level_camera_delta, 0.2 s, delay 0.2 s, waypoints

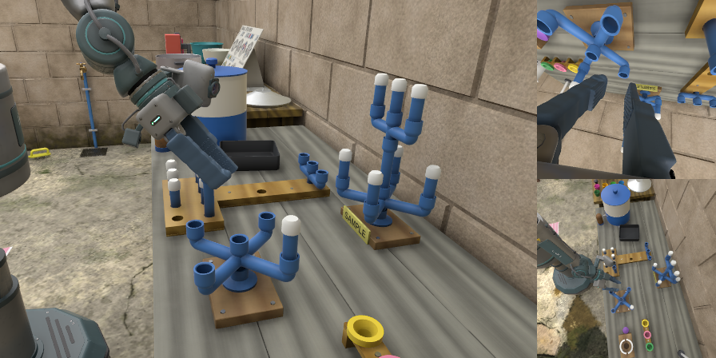R -63 234 572, 66 75 -5, 7 0 100, 31. Camera 401, 1 40 92, 100 -2 0

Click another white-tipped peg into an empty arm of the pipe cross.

R404532620500496500500
